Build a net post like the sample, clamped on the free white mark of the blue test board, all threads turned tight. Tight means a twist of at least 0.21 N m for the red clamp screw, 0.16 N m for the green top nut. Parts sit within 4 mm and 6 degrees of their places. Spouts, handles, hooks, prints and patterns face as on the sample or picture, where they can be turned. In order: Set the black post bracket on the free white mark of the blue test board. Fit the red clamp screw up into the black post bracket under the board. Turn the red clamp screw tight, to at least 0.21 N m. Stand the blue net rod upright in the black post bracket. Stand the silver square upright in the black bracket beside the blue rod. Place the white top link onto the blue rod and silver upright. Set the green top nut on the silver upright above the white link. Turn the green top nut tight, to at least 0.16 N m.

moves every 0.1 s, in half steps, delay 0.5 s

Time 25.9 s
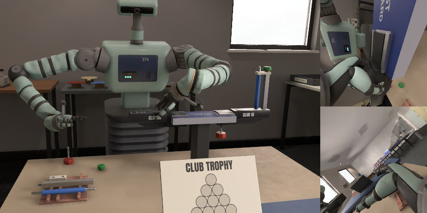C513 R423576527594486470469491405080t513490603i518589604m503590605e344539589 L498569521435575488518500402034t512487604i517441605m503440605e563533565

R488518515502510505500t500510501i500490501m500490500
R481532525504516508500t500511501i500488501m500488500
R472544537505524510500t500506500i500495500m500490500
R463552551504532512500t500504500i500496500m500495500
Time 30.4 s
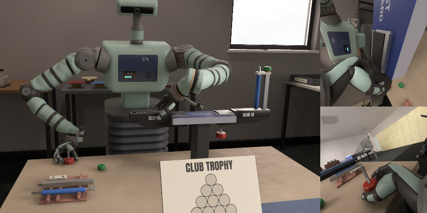C513 R410621539555535424422491439042t513511605i518567606m504565606e350564599 L497569521435575488518500402034t513487605i517441605m503440605e563533565

R501484503t500501500i500499500m500499500
R501474503t501510499i500494499m500499499
R501464503t501518497i500490498m501497498
R501458503t502523495i500487497m500494498
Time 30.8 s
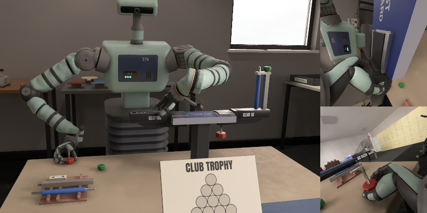C513 R410620539555535424422490439035t513514605i518561606m504562606e350564599 L497569521435575488518500402034t513487605i517441605m503440605e563533565

R501466503i499487497m500493498
R501478503i499486496
R504488501
hold
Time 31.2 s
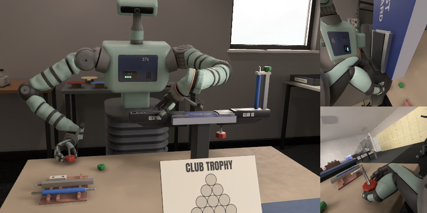C513 R410616539555535424422491439033t513514604i518560605m503560605e348561599 L497569521435575488518500402034t513487605i517441605m503440605e563533565

R501500503
hold
R504500501 Lt502466489m500512496
R511496498502502501500
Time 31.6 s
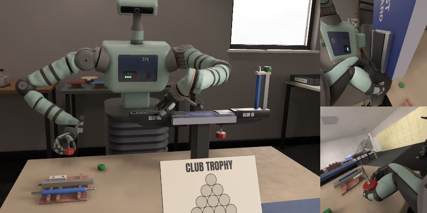C513 R409610539555535424422491439032t513515604i517560605m503559605e347557599 L497569521435575488518500402034t513487605i517441605m503440605e563533565

R524492493506506502500
R544486490513510505500
R564480487518512504500e531542471
R581474486521512505500
R595472489523514506500
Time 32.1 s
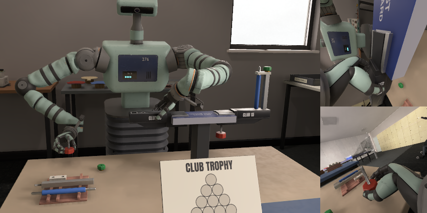C513 R410609538555535424421491439032t513515604i517560605m503559605e347558599 L497569521435575488518500402034t513487605i517441605m503441605e563533565

R601474495520512505500
R603476502516510503500
R603478509514508503500
R605484516511506504500
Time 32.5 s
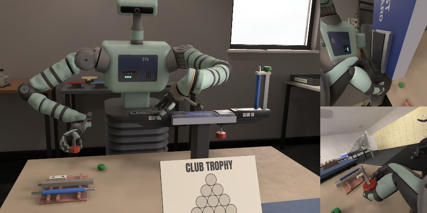C513 R421606535548545424417495444032t513515604i517560605m503559605e354568594 L498569521435575488518500402034t513487605i517441605m503441605e563533565

R606486518506504502500
R605488520502504501500e634544522
R605490522497502501500e626528521
R606492525495500502500e615514517
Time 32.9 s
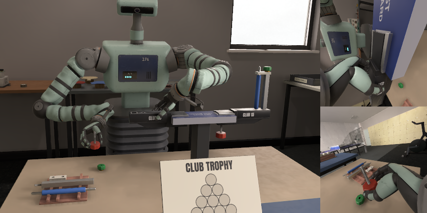C513 R442600535539557428412500452032t513515604i517560605m503559605e379589592 L498569521435575488518500402034t513487605i517441605m503441605e563533565

R604494524491500501500e603500509
R603496519490500499500e591490494
R605498516485498499500e583478463
R604502511482498498500e576466435
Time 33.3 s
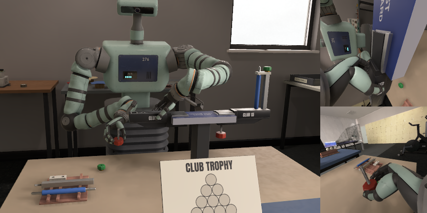C513 R465598538535561429410501456032t513515604i517560605m503559605e408600598 L498569521435575488518500402034t512487605i517441605m503440605e563533565

R600504499478498496500e574452416
R594504486477498494500e577436406
R578504472479498493500e569428412
R558502461483500494500e559422421
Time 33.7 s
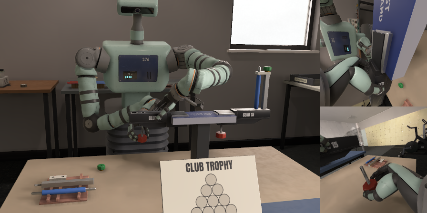C513 R488596542534556425410497457032t513515604i517560605m503559605e429598596 L498569521435575488518500402034t512487605i517441605m503440605e563533565

R536500451489500496500e545424427
R519496447495500496500e528434438
R508494452e513452456
R505496461e507470473
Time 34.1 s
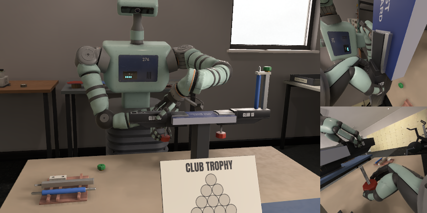C513 R510596541536542416410492457032t513515604i517560605m503559605e446585579 L498569521435575488518500402034t512487605i517441605m503440605e563533565

R502498475t501521495e503482484 L502498505
R502498488e502486488
R499498496e504486489
R498500499e503488491
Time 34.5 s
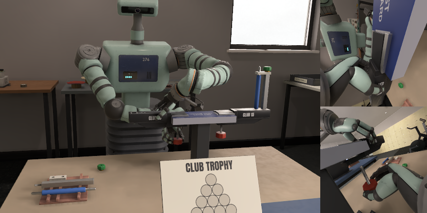C513 R518595530536534413409491459032t513515604i517560605m503559605e454572567 L498569520435575488518500402034t512487605i517441605m503440605e563533565

Re502492494
hold
hold
hold
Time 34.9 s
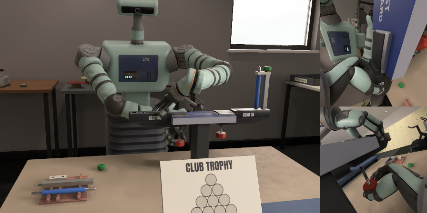C513 R519595525537534413410492458032t512515604i517560605m503559605e454569565 L498569521435575488518500402034t512487605i517441605m503440605e563533565

hold
R497500503
hold
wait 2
R499496504
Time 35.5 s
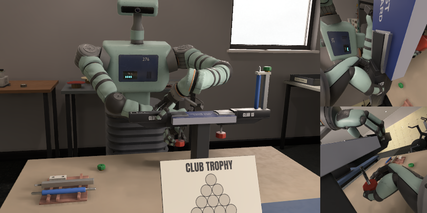C513 R519595524537534414410492458032t512515604i517560605m503559605e455568564 L498569521435575488518500402034t512487605i517441605m503440605e563533565

R498492506
R499490504
R501490504
R501490504
R499490502
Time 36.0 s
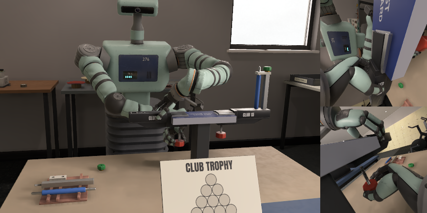C513 R518594524537534414410492458032t512515604i517560605m503559605e454568564 L498569521435575488518500402034t512487605i517441605m503440605e563533565

R499488502
R499488504501500498500
R501488504t505521495m501493498
R501490504500498500500
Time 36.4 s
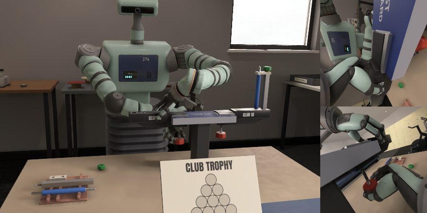C513 R518592525537534414410492458032t512515604i517560605m503559605e454567563 L498569521434575488518500402034t512487605i517441605m503440605e563533565

R497490503499486502500t509521495m501492497
R495492502498472499500t510521495i499491498m501491497
R495494502499466497500
R496494501498466499500t512521495e443504469
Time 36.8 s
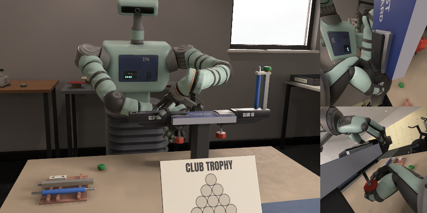C513 R518591525537535414409493458031t507516604i517558605m502560606e454566562 L498569520434575488518500402034t512487605i516441605m503440605e563533565

R494494500498466499500
R494494500500464500500
R494494500501464498500
R494494500501466498500t513522495
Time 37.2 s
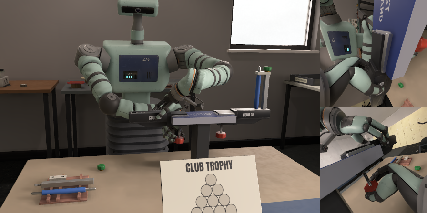C513 R518590524551535421418492443030t507516604i517556605m502561606e446568558 L498569520434575488518500402034t512487605i516441605m503440605e564533566

R496494499500466500500
R497494497500464500500e445480476
R494494498501464498500t514522495
R494496498501468498500
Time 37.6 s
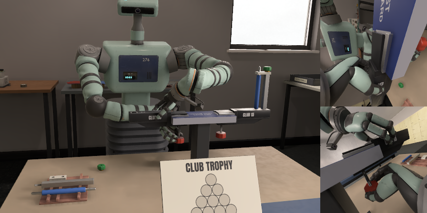C513 R518590524570535438436492423030t507516604i517556605m502560606e433569553 L498569520434575488518500402034t512487605i516441605m503440605e564533565

R494504498502480501500
Rt507522494
hold
hold
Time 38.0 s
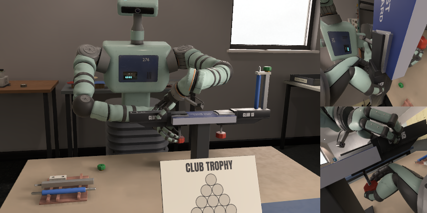C513 R518589524584534459459492409030t513515605i517556605m503559606e421566549 L498569521434575488518500402034t511487605i517441605m503440605e564533565

Rt505517496i499493498m500495498
Rt502506499i500498499m500498499
Rt500499500i500501500m500501500
Rt501499500i500502500m500501500
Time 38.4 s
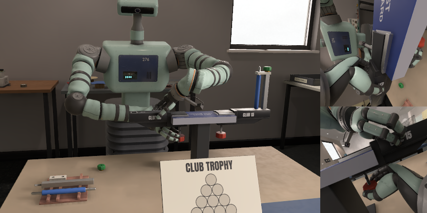C513 R518589524588534467468492406030t514515605i517556605m503559606e418565548 L498569521434575488518500402034t512487605i516441605m503440605e563533565

Rt501499500i500503500m500502500
Rt501498500i500503500m500502500
Rt500495500i500508501m500506500
Rt500494500i500511501m501509500
Rt499496500
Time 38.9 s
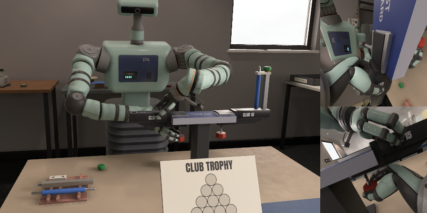C513 R518589524588534467467492406033t513513605i518557605m503561606e417565548 L498569521434575488518500402034t512487605i517441605m503440605e563533565

hold
Ri500502500
Rt500501500
R501502503498502499500t500501500
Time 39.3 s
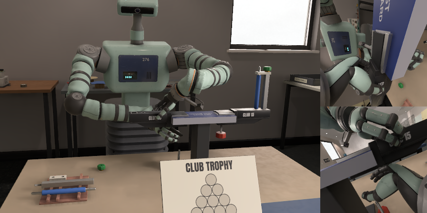C513 R518589524588534467467493406043t513509605i518565605m503567606e417565548 L498569521435575488518500402034t512487605i517441605m503440605e564533565

R501502503495506496500m500499500
R502502505494514494500
R502504507489522490500
R501508509485528488500e542528525
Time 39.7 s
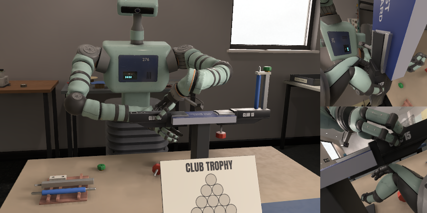C513 R518589524588535467467493406050t513508605i518570606m504571606e417565548 L498569521435575488518500402034t512487605i517441605m503440605e564533565

R503508510484532486500e549528530
R504508508482532485500
R504506508482532485500
R504506508484532486500
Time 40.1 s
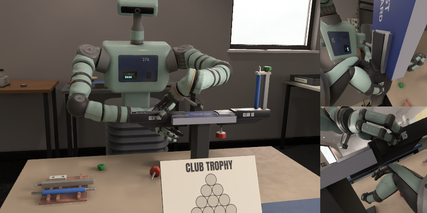C513 R518590524585528456457490410049t513508605i518570606m504570606e421569551 L498569521435575488518500402034t512487605i517441605m503440605e564533565

R506506508484530486500
R504508508483530488500e559508538
R504508506483532488500e568492530
R504506506484530486500e572486532
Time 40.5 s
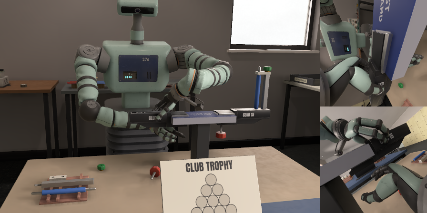C513 R518590524574512434436485425049t513508605i518570606m504570606e432576559 L498569521435575488518500402034t512487605i517441605m503440605e563533565

R504504506487524489500
R502504505492518493500
R501502503495510496500
R499500502
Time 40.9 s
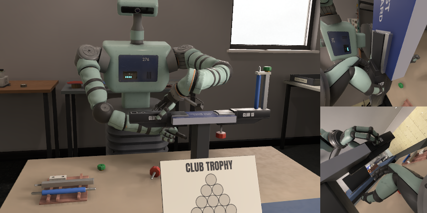C513 R519591525557496418418484444049t513508605i518570606m504570606e445578568 L498569521435575488518500402034t512487605i517441605m503440605e563533565

hold
hold
hold
hold
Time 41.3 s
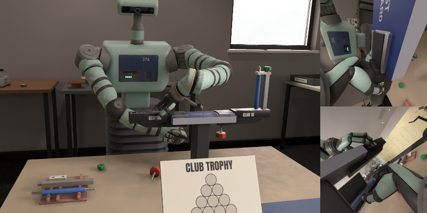C513 R519592525544486411411486458049t513508605i518570606m504570606e455577574 L498569521435575488518500402034t512487605i517441605m503440605e563533565

R497502509t500496500i500505500m500505500
R492504516
R482504521503498503500t500496500
R473504522504492506500t500503500i500498500m500496500
R459504515509486512500i500492500m500492500
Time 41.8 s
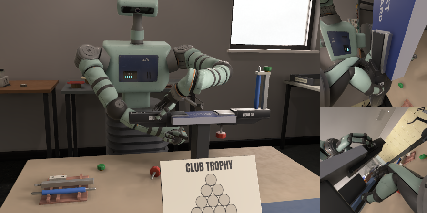C513 R519592525544486411411486457049t513508605i518570606m504570606e454577574 L498569521435575488518500402034t512487605i517441605m503440605e563533565

R446502504513480517500t500505500i500490500m500495500e405506445
R433498485520474522500t500504500i500496500m500494500
R427496468525468526500t500504500i500497500
R425498459527466526500t500504500
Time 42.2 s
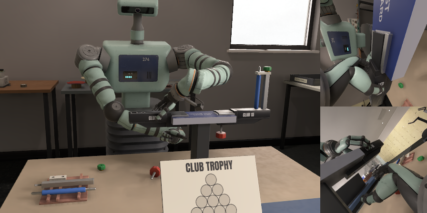C513 R515592529547489412412485455056t513505605i518574606m504574606e448580573 L498569521434575488518500402034t512487605i517441605m503440605e563533565

R431502455527466524500t500500499
R443510457528466523500t500505499i500495499m500497499
R453520460529466519500t500502500i500499500m500500499
R465530467530466517500e426426476
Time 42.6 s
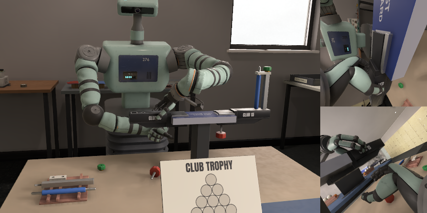C513 R502593526564511424426480436042t513511605i518566606m504566606e424577558 L498569521435575488518500402034t512487605i517441605m503440605e563533565

R476538472528464516500i500502500m500501500e444438485
R488544479523466512500e462458493 Lt502466489i501522492m500513495
R496544486519472511500
R503534492512480508500
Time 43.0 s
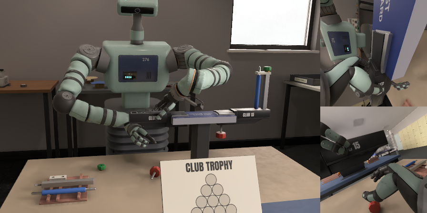C513 R489596517577537448449485415035t513514604i518562605m504563605e401560546 L498569521435575488518500402034t512487605i517441605m503440605e564533565

R505524498506486506500 Li498520493m501512495
R504514501503492503500
hold
hold
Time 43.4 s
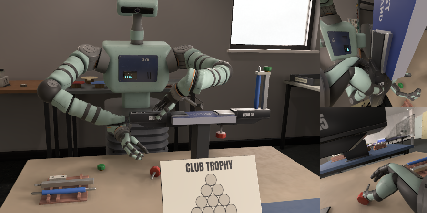C513 R486605512582552475472498404037t513514604i518564605m504564605e393551545 L497569521435575488518500402034t512487605i519441605m502440605e564533565

hold
hold
R504502501
R506502502
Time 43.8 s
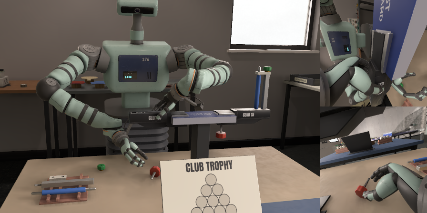C513 R486609512582554482479501402037t513514604i518564605m504564605e392551544 L497569521435575488518500402034t512487605i518441605m502440605e564533565

hold
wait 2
R506506502 Lt503466489i499521492
R513512500
R520522498
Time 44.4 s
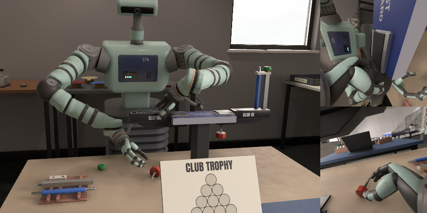C513 R487609512582554482479501402037t513514604i518564605m504564605e393551544 L497569521435575488518500402034t512487605i518441605m502440605e564533565

R526528499499498502500t500503500i500497500m500498500
R526528499i500498500m500499500
R522524499t500507499i500496500m500498500
R515518501t500501500i500499500m500499500
R508510501t500504500i500497500m500498500
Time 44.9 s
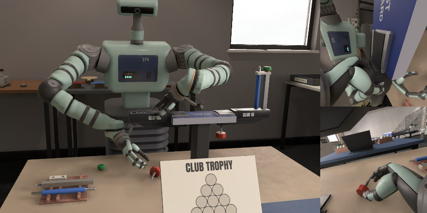C513 R489611511582554482479501402037t513514604i518564605m504564605e395553545 L497569521435575488518500402034t512487605i519441605m503440605e564533565

R504504501t500500501
Rt500504500i500495500m500495500
Rt500505500i500495500
Rt500505500i500495500m500495500
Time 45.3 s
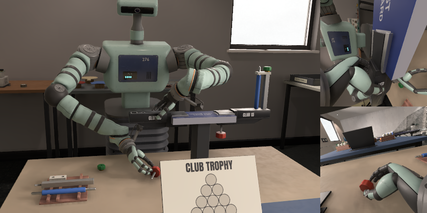C513 R494617511582555483479500402030t513519604i518561605m504562605e400557545 L497569521435575488518500402034t512487605i519441605m503441605e564533565

Rt500504500i500495500m500495500
Rt500504500i500495500m500495500
Ri500499500m500495500
Rt499500500m500495500
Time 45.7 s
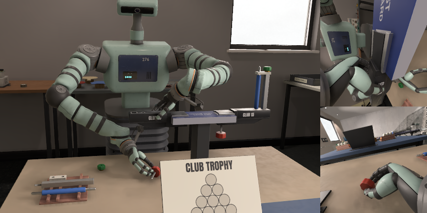C513 R494617511582555483479500402023t513522605i518556605m504558605e401557545 L497569521435575488518500402034t512487605i519441605m503441605e564533565

R501498503t500504499i500496499m500500499
R501492503t500509497i500493498m500499499
R501482503t501514496i500491498m500498499
R501474503t501514496m500496499
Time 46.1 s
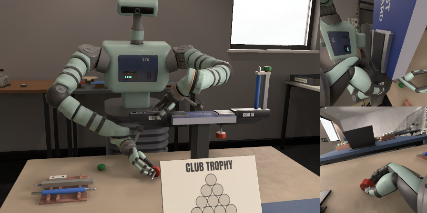C513 R494617511582555483479500402016t513525605i518553606m504553605e401557545 L497569521435575488518500402034t512487605i519441605m503441605e564533565

R501476503i499491497
R502482501m500495498
R501490503
hold
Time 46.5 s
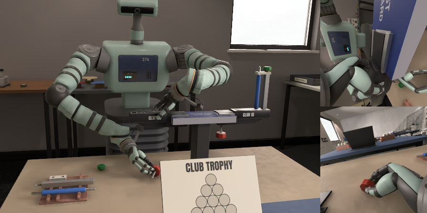C513 R494615511582555483479500402014t513526604i518552606m504553605e400556545 L497569521435575488518500402034t512487605i519441605m503441605e564533565

hold
Lt504465489i498521492m501513495
hold
R496498501500496494500
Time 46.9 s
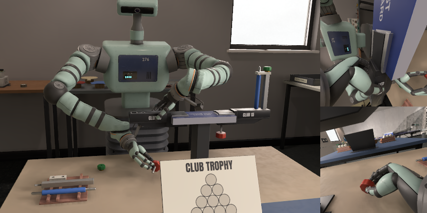C513 R494611511582555483479500402013t512526605i518551606m503553605e399553544 L497569521435575488518500402034t512487605i519441605m503441605e564533565

R489496502502490488500
R474492508503480484500
R463486515505470480500
R455484525507460481500
